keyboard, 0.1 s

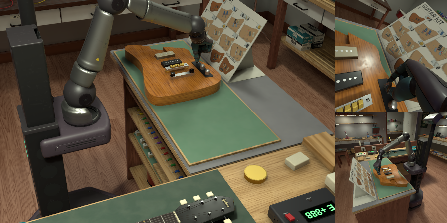R 149 889 1639, 1 100 3, 37 -4 93, 0, tips 15 38 123, 17 57 125, 7 45 63, -10 43 56, -22 42 51. Base. Camera 1831, 1 58 81, 100 -2 0

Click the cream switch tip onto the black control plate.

> d1 f2
